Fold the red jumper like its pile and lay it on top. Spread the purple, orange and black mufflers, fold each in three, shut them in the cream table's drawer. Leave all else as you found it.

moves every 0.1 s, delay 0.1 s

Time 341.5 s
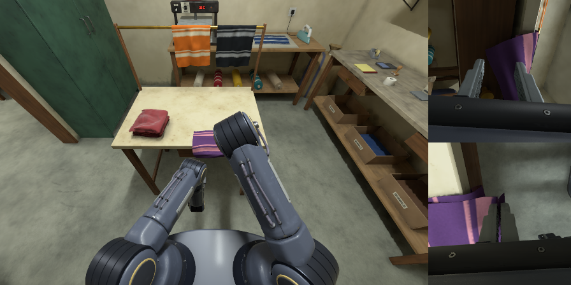C550 R525678382500599514501514401003e513569314 L477696380499466594500406466039e479638327 E500550

L501500517504500500500
L500498517
L500497514
L500496510500500500494
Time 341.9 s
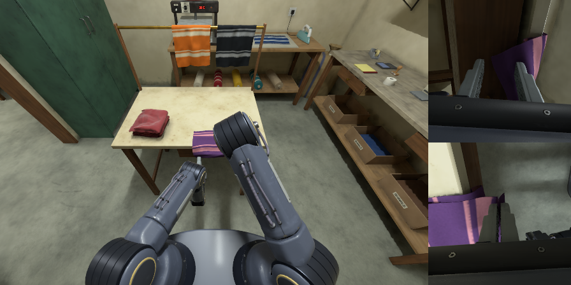C550 R525678382500599514501514401003e513569314 L477696387499462593500407462039e478640327 E500550

L500497505
L500497501500500500489
L500496498
L500496498500500500482
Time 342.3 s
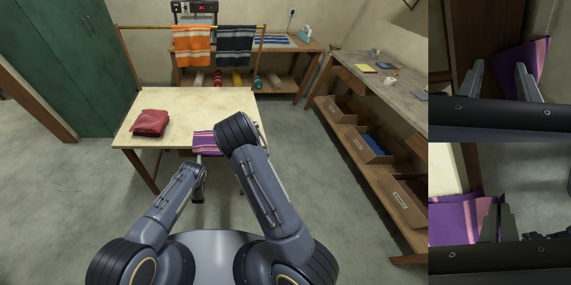C550 R525678382500599514501514401003e513569314 L477695388499462593500407462029e478639327 E500550

L500496498
L500496498500500500494
L500496498
L500496498500500500484
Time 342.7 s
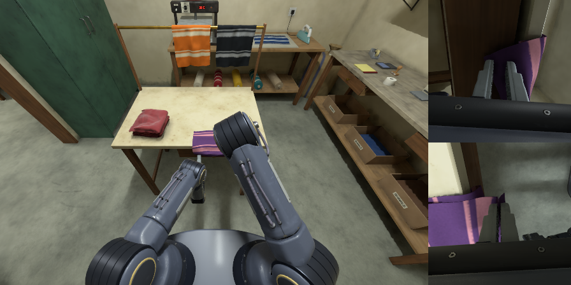C550 R525678382500599514501514401003e513569314 L477694388499463593500407463015e478637327 E500550

L500494498
L500492498
L500494498
hold
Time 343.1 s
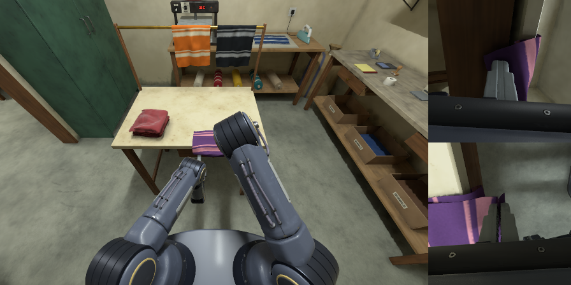C550 R525678382500599514501514401003e513569314 L477691387499463593500407463000e479635328 E500550

hold
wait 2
L500500496500500500510
L499501492500500500518
L499503490
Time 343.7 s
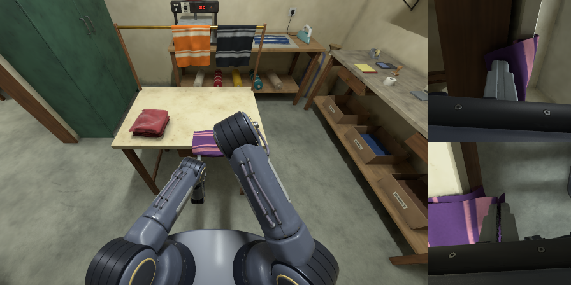C550 R525678382500599514501514401003e513569314 L477692386499463593500407463000e479635328 E500550

L499506490500500500535
L499508490
L500509491501500500531
L500508494
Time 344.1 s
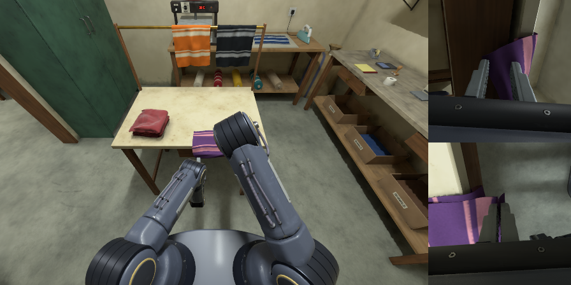C550 R525678382500599514501514401003e513569314 L477695382499462593500407462042e479639327 E500550

L500506497
hold
hold
hold
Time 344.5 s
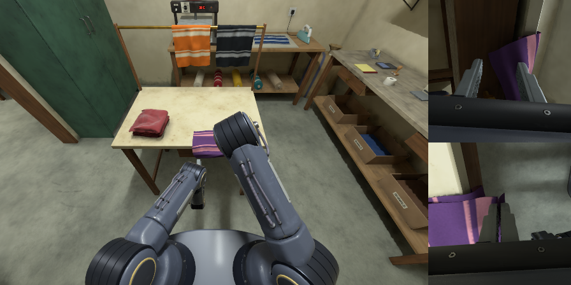C550 R525678382500599514501514401003e513569314 L477697381499462592500407462044e479641326 E500550

hold
hold
L500499506503500500504
L501498512505500500506
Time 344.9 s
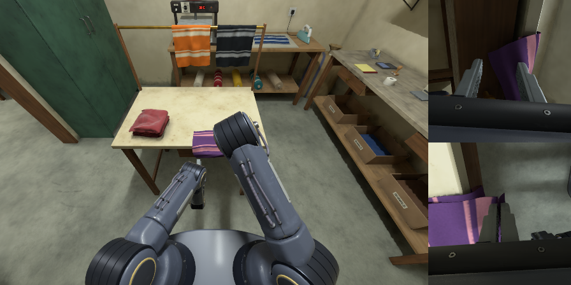C550 R525678382500599514501514401003e513569314 L477697382499461592500408461044e478642326 E500550

L501497515506500500500
L501495513505500500500
L500492508
L500489503
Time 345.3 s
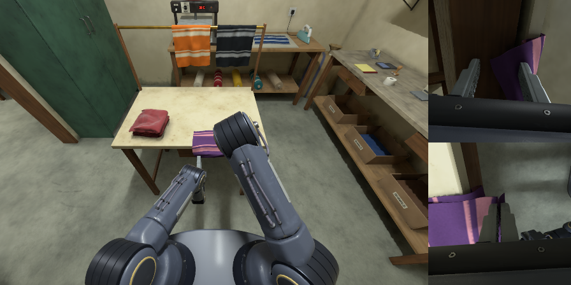C550 R525678382500599514501514401003e513569314 L477695388499454589500411454050e477644325 E500550

L500486500
L500486499500500500492
L500490500
L500496501501500500482
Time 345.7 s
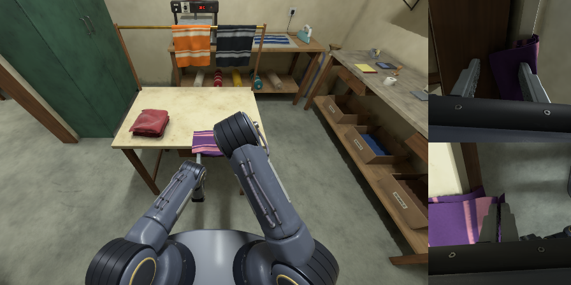C550 R525678382500599514501514401003e513569314 L477690388499455589500411455050e478639327 E500550

L500499501
L500501501500500500472
L500501501
L500502501500500500490
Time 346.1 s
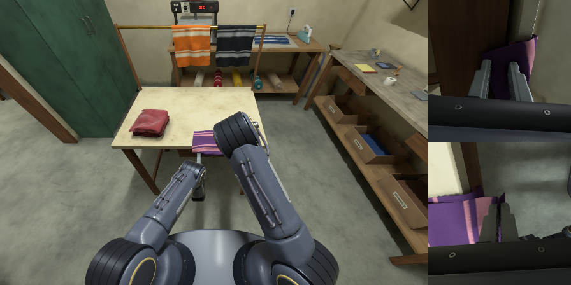C550 R525678382500599514501514401003e513569314 L477690389499454589500411454022e478639327 E500550

L500502501
L500503501500500500494
L500503502500500500494
L500503502500500500495
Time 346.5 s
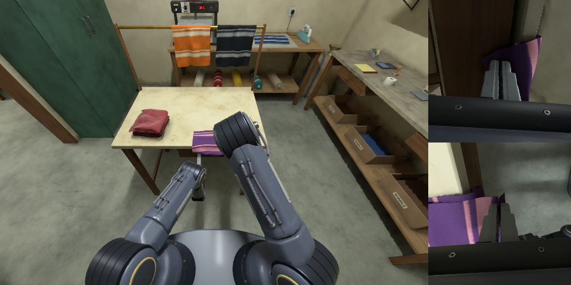C550 R525678382500599514501514401003e513569314 L477692390499454589500411454002e478641326 E500550

L500502501
hold
hold
hold
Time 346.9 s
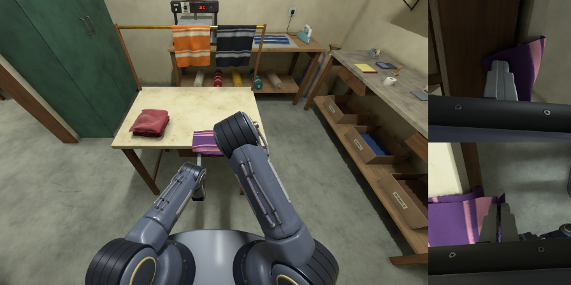C550 R525678382500599514501514401003e513569314 L477693391499454589500411454000e477642326 E500550

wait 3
Le508501497
Le513501495
L500498495498500500500e514497496
L500497486494500500500
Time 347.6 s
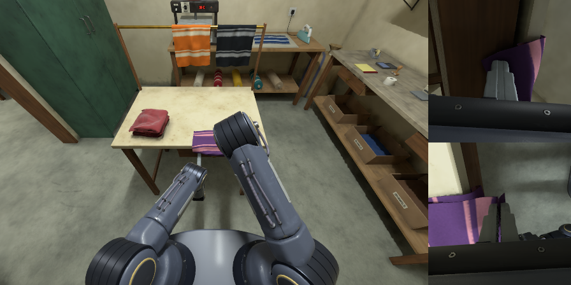C550 R525677382500599514501514401003e513569314 L477692390499455589500411455000e482641325 E500550

L499495478490500500500
L499493473486500500500
L499490476484500500500
L499487484483500500500
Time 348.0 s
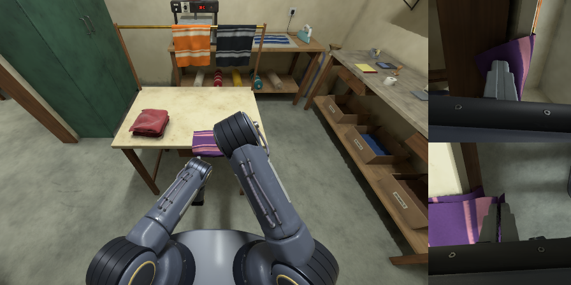C550 R525677382500599514501514401003e513569314 L477690381499470596500404470000e486628327 E500550

L499485490483500500500
L499483493483500500500
L499482494483500500500
L499481495483500500500
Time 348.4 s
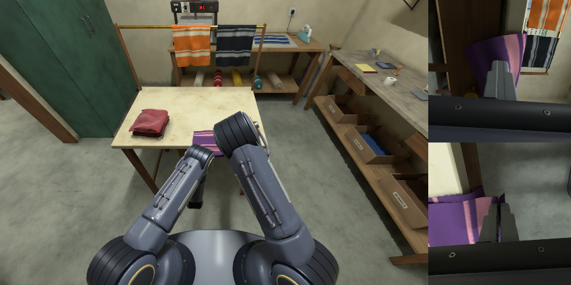C550 R525677382500599514501514401003e513569314 L476684377499496600500400496000e487607328 E500550

L499481496483499500500
L499481496482500500500
L499483496482500500500
L498484497483500500500
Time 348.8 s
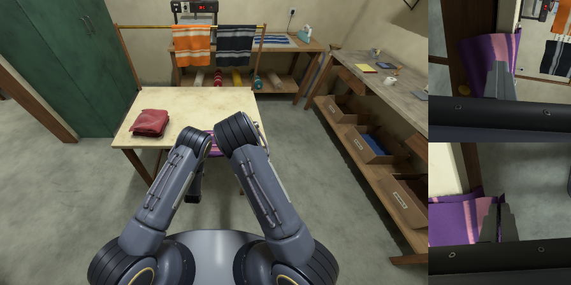C550 R525677382500599514501514401003e513569314 L476677376499519598499402519000e484589325 E500550

L499485500483500500500
L498485505482500500500
L498485510482500500500
L499485514483500500500
